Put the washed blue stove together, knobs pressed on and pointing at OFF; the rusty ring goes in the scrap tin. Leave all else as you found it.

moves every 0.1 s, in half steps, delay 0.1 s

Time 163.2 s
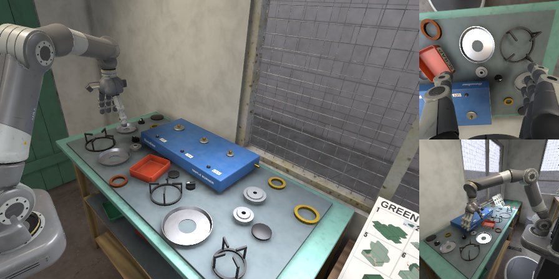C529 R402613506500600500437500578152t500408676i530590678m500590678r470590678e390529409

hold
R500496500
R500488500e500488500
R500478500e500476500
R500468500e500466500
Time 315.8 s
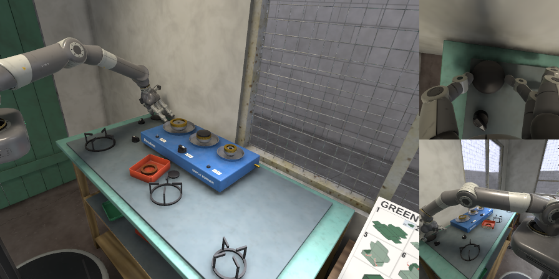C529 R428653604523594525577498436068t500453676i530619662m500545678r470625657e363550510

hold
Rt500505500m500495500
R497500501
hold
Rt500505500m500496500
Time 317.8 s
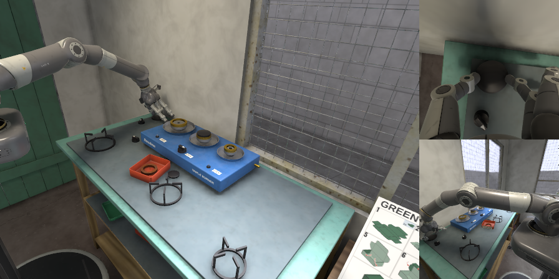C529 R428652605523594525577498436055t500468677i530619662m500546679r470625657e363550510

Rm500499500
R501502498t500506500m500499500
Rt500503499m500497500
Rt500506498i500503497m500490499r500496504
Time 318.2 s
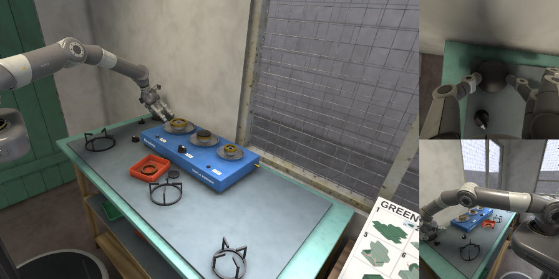C529 R428652605523594525577498436053t500472677i530619662m500548678r470625657e363549510

Rt500510496i500499501m500483497r500493506
Rt500512496i500496503m500481497r500493506
Ri500494504r500492506
Rt500512496i500494505r500492506
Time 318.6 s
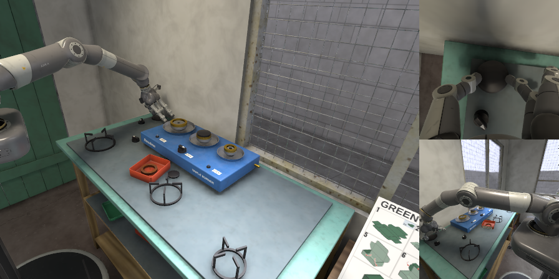C529 R428652605523594525577498436051t500472676i530615665m500546678r470618662e363549510

Ri500492505m500487498r500492506
Rt500506499i500492505m500498500r500492505
R505492496500498500500t500502500i500496503m500501501r500496502
R508474496500494500500t500490502i500507495m500507502r500505496
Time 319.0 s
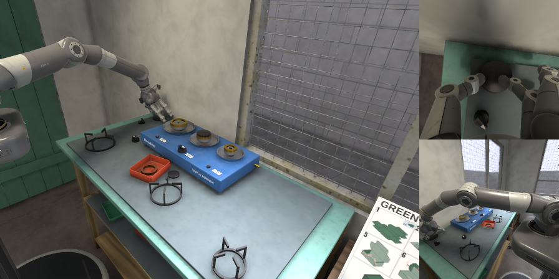C529 R428652605523594525577498436028t500480674i530606671m500531675r470608669e363550510

R508464496500490500500t500476502i500513491m500512502r500515489
R505470496500490500500t500473502m500513502r500514489
R504484498500494500500i500511491r500510492
Ri500507494r500505496
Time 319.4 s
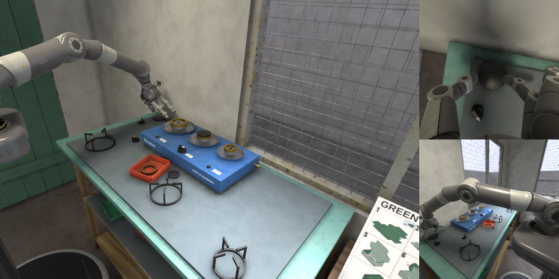C529 R429646604522594526581497441060t500460676i530618663m500543678r470621660e364544509

Ri500506495
hold
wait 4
R501498498
hold
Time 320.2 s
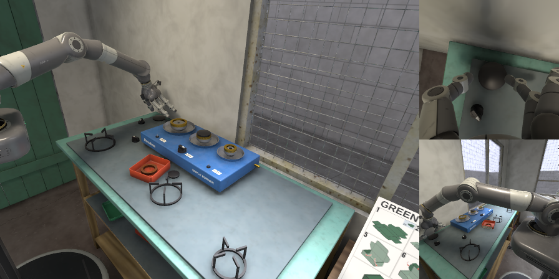C529 R429646604522594526581497441069t500453676i530624658m500545678r470625657e364544509

R504500498
hold
hold
R506510495
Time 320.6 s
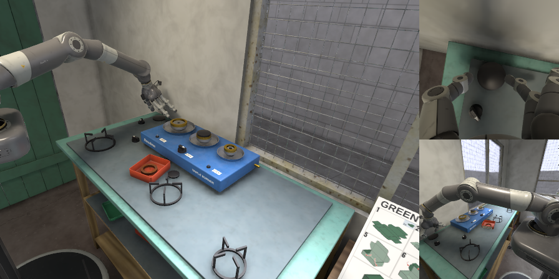C529 R430646603522594526581497441069t500453676i530624658m500545678r470625657e365544509

R510520490
R510526490
R506526495
R502522497
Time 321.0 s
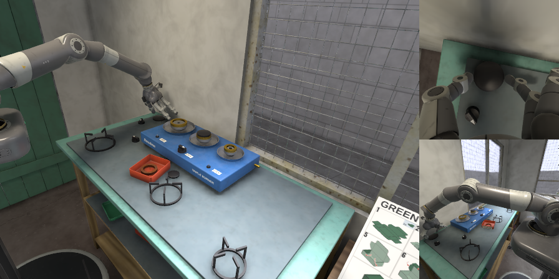C529 R432649602522594526581497441069t500453676i530624658m500545678r470625657e366545508

R500514500500498500500
R499506502
hold
R501500498
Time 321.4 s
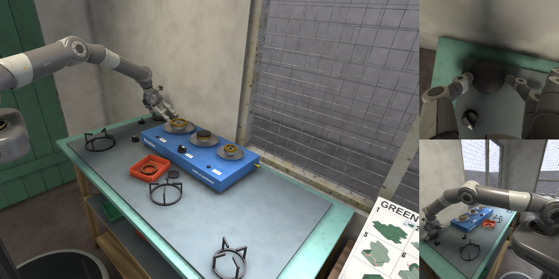C529 R432653602522594526581497442069t500453676i530624658m500545678r470625657e367548509

hold
Rm500496500
Rm500495500
Rm500495500
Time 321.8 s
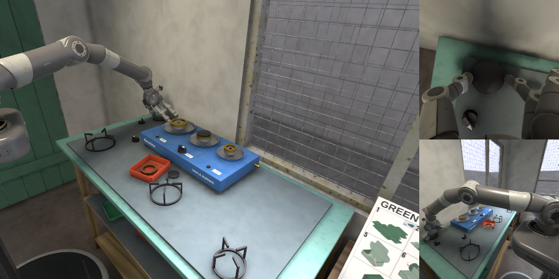C529 R432653602522594526581498442068t500453676i530624658m500544678r470625657e367547509

Rm500495500
Rm500495500
Rm500495500
Rm500495500
Rm500494500
Rm500499500
R498500503t500505499i500499500m500493498r500499501
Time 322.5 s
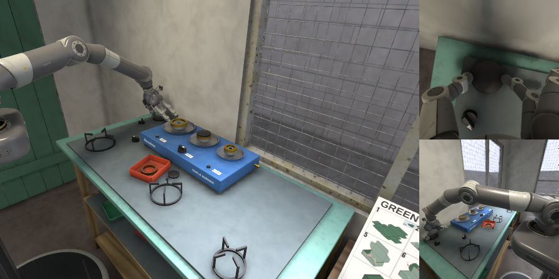C529 R432653601522594526581497442062t500452676i530624658m500537679r470625657e367547509

Rt500509499i500496503m500487497r500495504
Rt500512498i500493506m500482495r500491507
Ri500493505r500492506
R498502499i500494504r500492506
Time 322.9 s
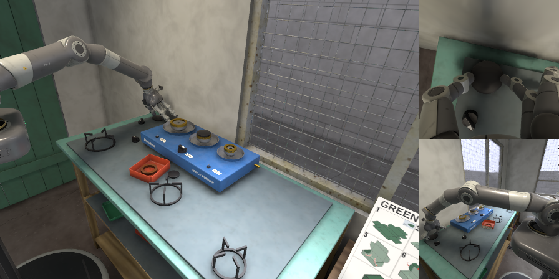C529 R432653602522594526581497442056t500456675i530616664m500534678r470620661e367548509

Ri500495504r500492506
Ri500492505r500492505
R498502499500500500500i500492505r500492505
Ri500495503r500492505
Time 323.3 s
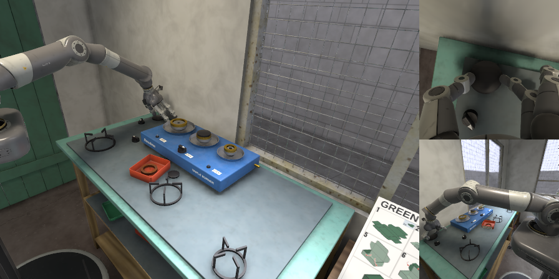C529 R432652602522594526581498442053t500457675i530610669m500533678r470610668e367547509

R500502500i500495502r500492505
Ri500496502r500492505
hold
R500500500i500495502r500497501
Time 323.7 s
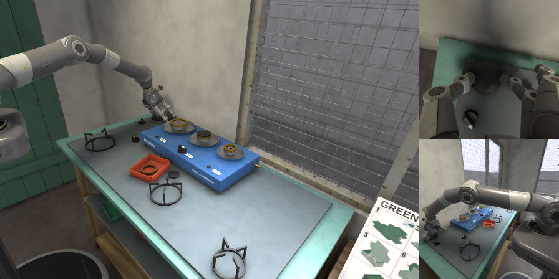C529 R432652602521594527581498442053t500457675i530602673m500533678r470601674e367547509

R501496498
R501484498
R502468497i500497501r500498501
R507440490t500510499m500487497r500497501
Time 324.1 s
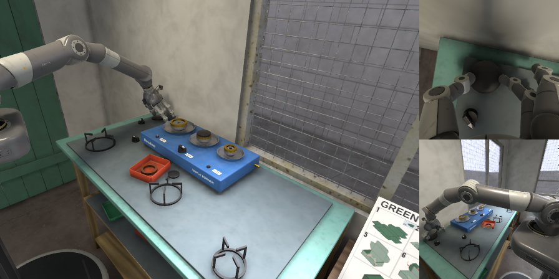C529 R432651602521594527581498442044t500460675i530597675m500527676r470597675e367546508

R514418476t500509499m500491499
R525416457t500500502i500530481m500506504r500529481
R521452463t500501502i500530481m500504505
Rt500501502m500503504
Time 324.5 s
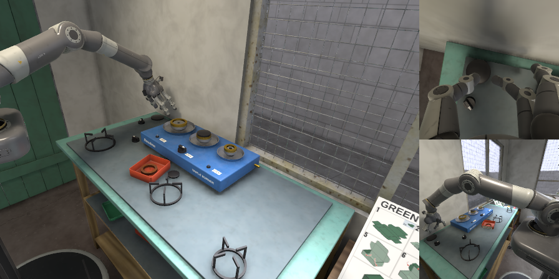C529 R435636596522594527581498442024t500468674i530601673m500516674r470601674e366532504

R499504502t500504501m500498501
Rt500505500m500495500
Rt500505500m500495500
Rt500505500m500495500
